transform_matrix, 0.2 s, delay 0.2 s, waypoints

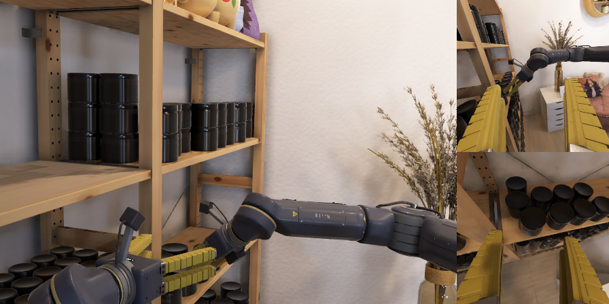R 822 -41 1145, 73 17 -66, 22 -97 0, 101. L 586 161 1288, 37 -93 0, -93 -37 0, 104. Camera -64 588 1559, 77 -63 -12, -63 -78 2
right matrix: 0.648 0.223 0.728 0.822 0.147 -0.975 0.167 -0.041 0.747 -0.001 -0.664 1.145; gripper: 0.101
left matrix: 0.000 -0.929 0.371 0.586 0.003 -0.371 -0.928 0.161 1.000 0.001 0.003 1.288; gripper: 0.104

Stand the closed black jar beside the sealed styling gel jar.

right matrix: 0.653 0.222 0.724 0.820 0.147 -0.975 0.166 -0.042 0.743 -0.002 -0.669 1.145; gripper: 0.100
left matrix: -0.001 -0.928 0.372 0.586 0.000 -0.372 -0.928 0.160 1.000 -0.001 0.000 1.288
